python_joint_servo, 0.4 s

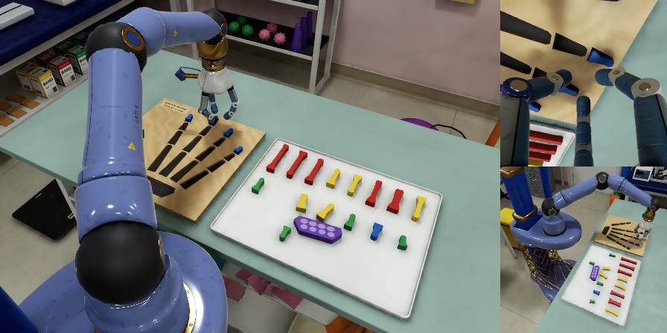R joints -42 64 -45 63 43 69 9, 620 216 63, 0 0 -100, 99 -16 0, 32, tips 0 -24 146, 21 12 147, -21 12 147. Torso joints 500. Base. Camera -113 -287 741, 62 34 -71, 48 -88 -1
arm.servo_j([-0.737, 1.110, -0.785, 1.099, 0.750, 1.200, 0.159])
arm.gripper.move(0.032)
arm.move_thumb(0.000, -0.024, 0.146)
arm.move_index(0.021, 0.012, 0.147)
arm.move_middle(-0.021, 0.012, 0.147)
torso.move(0.500)
base.move(0.000, 0.000, 0.000)

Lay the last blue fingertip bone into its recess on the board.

arm.servo_j([-0.739, 1.011, -0.912, 1.428, 0.844, 1.119, 0.476])
arm.move_middle(-0.020, 0.012, 0.147)
